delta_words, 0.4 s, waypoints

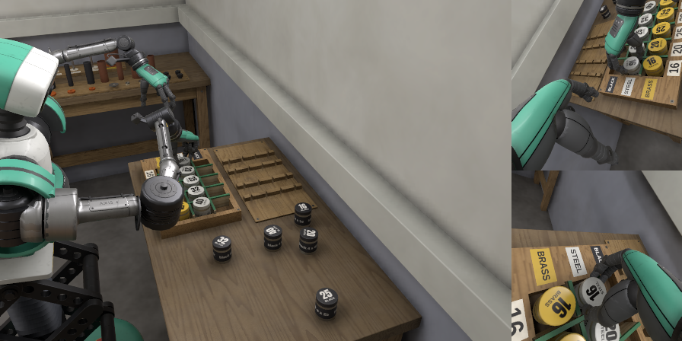R -241 718 1197, 0 100 -1, 41 1 91, 41, tips 15 18 124, 24 74 125, 6 74 125, -10 43 56, -22 41 51. L -341 601 1361, -1 100 -1, -91 -1 41, 93, tips 15 7 124, 24 -101 126, 7 -101 125, -10 -40 66, -21 -39 60. Base. Camera 1642, 0 54 84, 100 1 0

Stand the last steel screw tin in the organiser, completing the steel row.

R left 1 down 1 tipaway 1 open 11t500493500i500507500m500507500r500499501l500499501 L right 0 tipaway 0t500500500i500500500m500499499r500500500l500500500 B500500500
